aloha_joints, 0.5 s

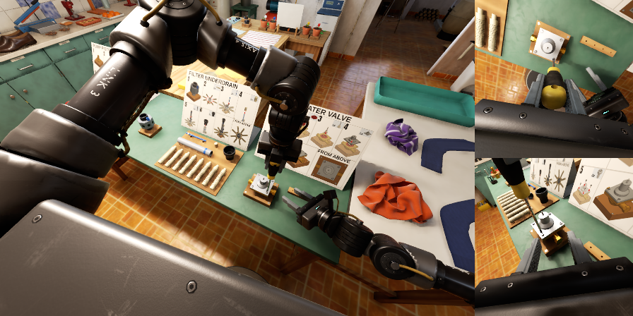R joints 43 45 -92 123 11 -31 -131, 449 -65 132, 55 72 -43, 79 -61 0, 46. L joints 108 1 -112 101 -66 14 9, 470 20 240, 0 0 -100, -1 -100 0, 33. Torso joints 817. Base. Camera 122 24 706, 58 20 -79, 32 -95 0
[1.885, 0.026, -1.949, 1.768, -1.146, 0.237, 0.155, 0.30, 0.749, 0.793, -1.612, 2.145, 0.184, -0.540, -2.287, 0.42, 0.817, 0.000, 0.000, 0.000]

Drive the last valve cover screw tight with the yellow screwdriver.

[1.839, 0.047, -1.875, 1.774, -1.232, 0.201, 1.345, 0.00, 0.750, 0.793, -1.612, 2.146, 0.184, -0.541, -2.287, 0.42, 0.816, 0.000, 0.000, 0.000]
